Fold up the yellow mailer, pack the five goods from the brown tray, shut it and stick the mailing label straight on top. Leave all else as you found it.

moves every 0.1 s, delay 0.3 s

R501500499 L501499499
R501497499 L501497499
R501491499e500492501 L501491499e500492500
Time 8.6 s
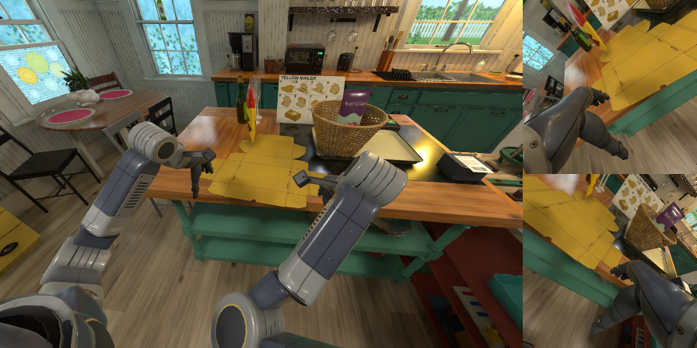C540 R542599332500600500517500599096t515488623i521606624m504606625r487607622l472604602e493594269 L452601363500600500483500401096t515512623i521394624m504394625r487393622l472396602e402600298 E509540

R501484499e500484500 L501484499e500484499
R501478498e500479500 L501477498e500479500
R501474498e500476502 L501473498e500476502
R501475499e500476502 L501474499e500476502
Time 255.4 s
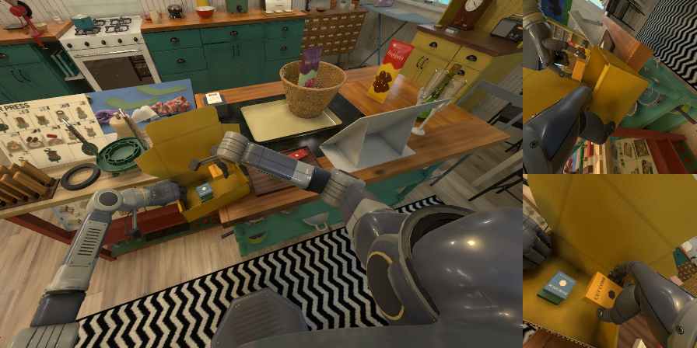C552 R461634362497600505451494587053t516511625i524579626m506579625r490542556l478542551e551605318 L421654344500590545408518465003t511463621i521444624m505445626r487445622l471444610e397619239 E483551

R502534499
R501527499e501506495
R501518500
R502509500
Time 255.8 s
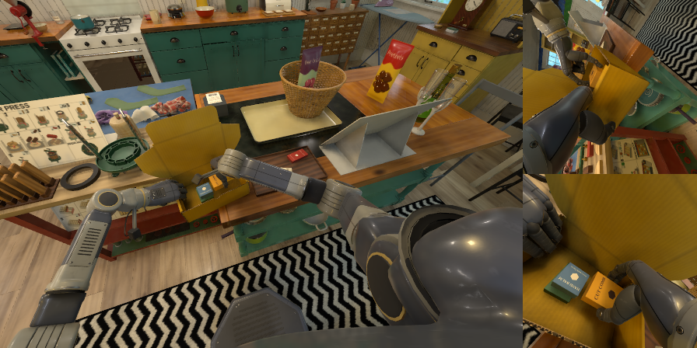C552 R460648361496600506450493586053t516511625i524579626m506579625r490542556l478542551e551610314 L420654344500590545408518465004t511463621i521444624m505445626r487445621l471444610e397619239 E483551

R501502499
hold
hold
hold
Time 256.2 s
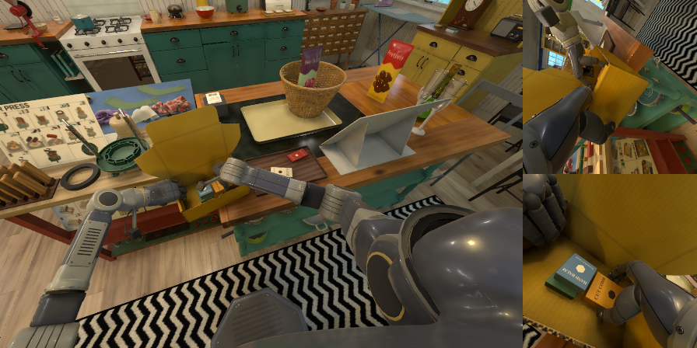C552 R460655361496600506450493586053t516511625i524579626m506578625r490542556l478542551e551612311 L420654344500590545408518465004t511463621i521444624m505445626r487445622l471444610e397619239 E483551

hold
R502499499
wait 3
Rt500509499i500495499m500495499
Rt499500500i500499500m500499500
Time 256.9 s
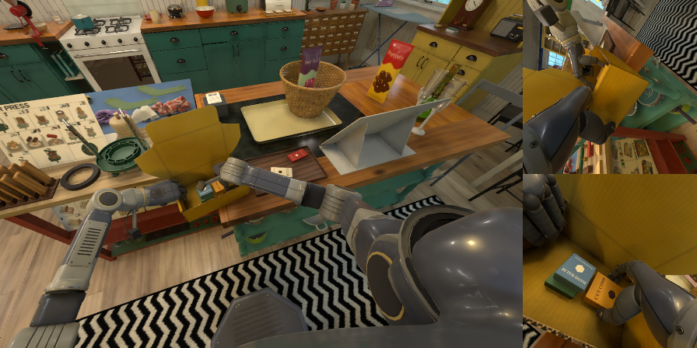C552 R461654361496600506450493586053t516511625i524578626m506578625r490542556l478542551e551612311 L420654344500590544408518465004t511463621i521444624m505445626r487445622l471444610e397619239 E483551

R501501500t500499500i500502500m500502500
Rt500498500i500503500m500503500
R501500499t500497500i500504500m500504500
Rt500493500i500510500m500509500r500499502l500499501
Rt500494500m500509500r500499506l500499504
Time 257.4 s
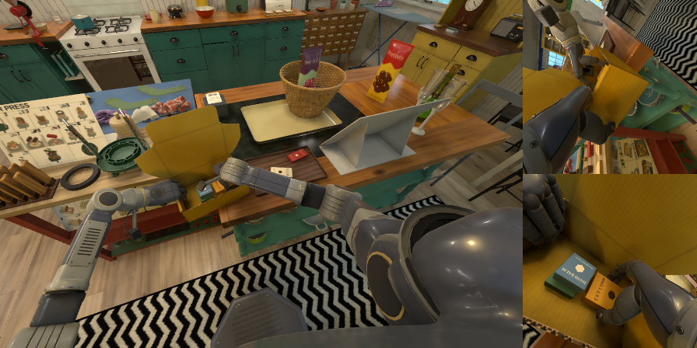C552 R461655362496600506450493586057t515508625i524580626m506580625r490542556l478542551e551612311 L420654344500590545408518465004t511463621i521444624m505445626r487445622l471444610e397619239 E483551

Rt500498500r500499505l500499503
Rl501499505
Rr500500502l501499504
Rr500500502l501499504
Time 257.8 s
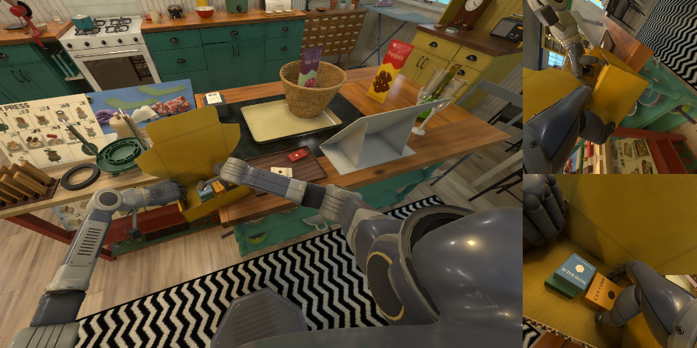C552 R461654362496600506450493586073t515502625i524590626m506590625r490541561l478540554e551612311 L420654344500590545408518465004t511463621i521444624m505445626r487445622l471444610e397619239 E483551

Rr500500502
R501490499r500500502l500500502
R501472499r500500502l500500501
R501460500r500500502
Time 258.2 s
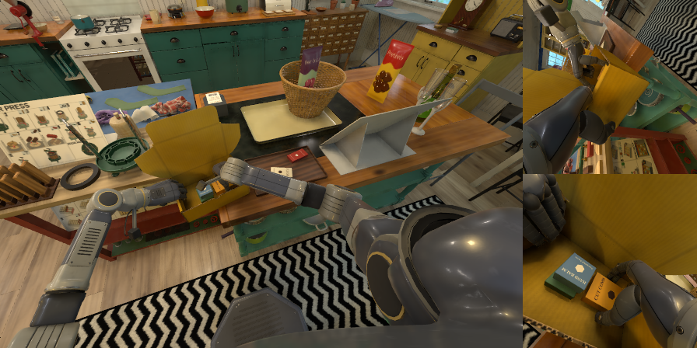C552 R461654362496600506450493586072t515503625i524590626m506590625r490541563l479539558e551612311 L420654344500590544408518465004t511463621i521444624m505445626r487445622l471444610e397619239 E483551

R501458499e498480516
R506463500500501500500
R515471502500504500500
R527483504499508500500
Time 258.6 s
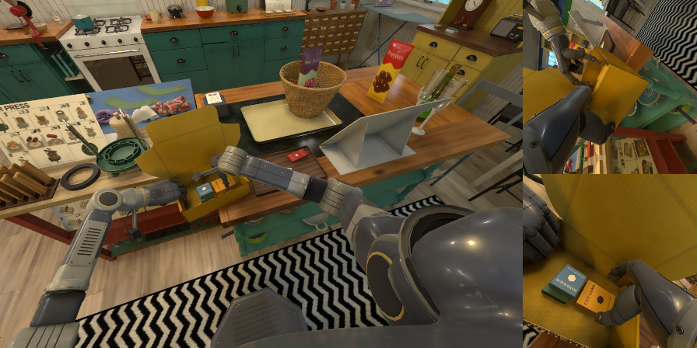C552 R461641362496600506450493586072t515503625i524590626m506590625r490541565l479539559e551609314 L420654344500590545408518465004t511463621i521444624m505445626r487445622l471444610e397619239 E483551

R540494508500511500500
R547502510500513500500e526506490
R549504509500514500500e526506489
R549504509500514500500e524506487
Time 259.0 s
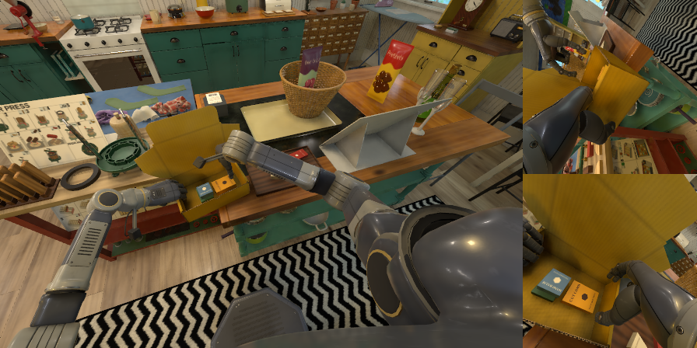C552 R469630363496600506458493591072t515503625i524590626m506590625r490541565l479539559e554605317 L421654344500590545408518465003t511463621i521444624m505445626r487445622l471444610e397619239 E483551

R549505509500513499500
R549504510500513499500
R548504510500514500500
R548504509500514500500e518503487
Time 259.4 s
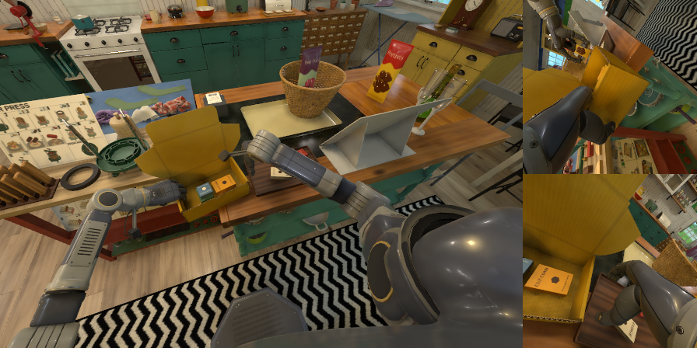C552 R491632368497600507478493597072t515503625i524590626m506590625r490541566l479539559e566610310 L420654344500590544408518465004t511463621i521444624m505445626r487445622l471444610e397619239 E483551

R549504509499514499500e518500489
R538503507499511499500
R517502503500505500500
hold
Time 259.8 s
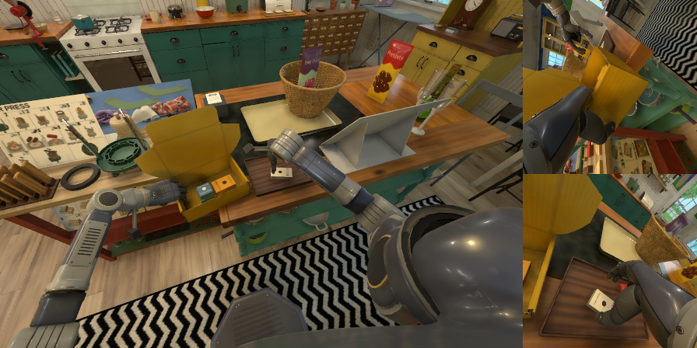C552 R513633372499600507499493600072t515503625i524590626m506590625r490541566l479539559e575613302 L420654344500590545408518465004t511463621i521444624m505445626r487445622l471444610e397619239 E483551

hold
hold
hold
hold
